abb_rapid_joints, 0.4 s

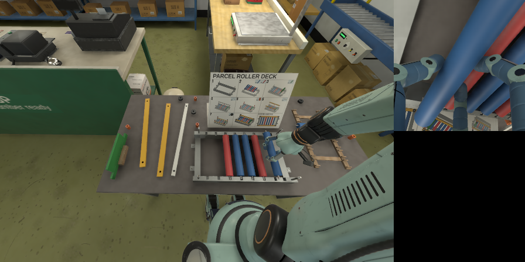R joints 32 7 136 24 37 -142, 258 -119 79, 0 20 -98, 0 98 20, 37, tips 0 -29 147, 22 14 146, -21 14 146. Torso joints 264. Base. Head 1 60. Camera 39 212 645, 50 1 -87, 2 -100 0
MoveAbsJ [31.7,7.4,136.5,23.9,37.1,-141.6], vmax, fine, tool0;
g_MoveTo 37.0;
Set_thumb [0.0,-28.6,146.9];
Set_index [21.6,13.9,146.0];
Set_middle [-21.0,14.1,145.8];
Set_torso [263.6];
Set_base [0.0,0.0,0.0];
Set_head [1.0,60.1];

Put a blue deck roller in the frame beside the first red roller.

MoveAbsJ [31.5,12.0,137.2,27.2,32.3,-145.4], vmax, fine, tool0;
g_MoveTo 22.2;
Set_thumb [0.0,-23.6,145.2];
Set_index [19.0,11.1,144.9];
Set_middle [-18.9,11.5,145.0];
Set_base [0.0,-0.1,0.0];
Set_head [0.8,60.1];
